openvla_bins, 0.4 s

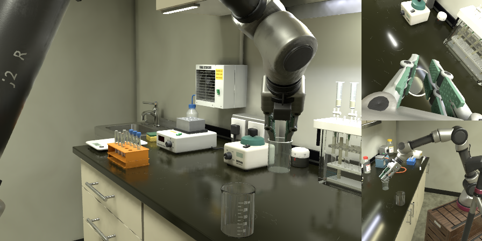R 220 16 813, 18 59 79, 97 4 -25, 24. Camera 353, 0 -99 -16

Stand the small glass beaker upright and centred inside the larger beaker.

73 132 93 127 118 126 55
